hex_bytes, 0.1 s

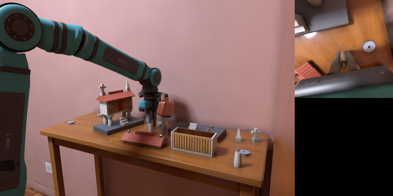R 7 328 986, 0 100 0, 71 0 70, 21. Camera 349, -1 20 98, 100 4 0

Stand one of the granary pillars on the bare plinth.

7E780E73D800800800FFF
